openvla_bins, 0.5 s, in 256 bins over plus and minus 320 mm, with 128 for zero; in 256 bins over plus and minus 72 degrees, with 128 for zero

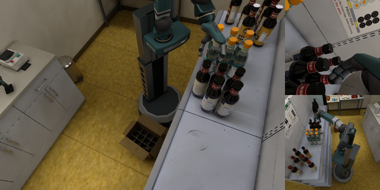R 277 -159 753, -17 78 60, 72 51 -46, 55, tips 15 12 124, 21 83 125, 5 82 125. Base. Camera 2104, -10 -52 -85

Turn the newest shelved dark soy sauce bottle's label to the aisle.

127 127 123 171 183 157 144 128 128 128 128 128 128 128 128 128 128 128 128
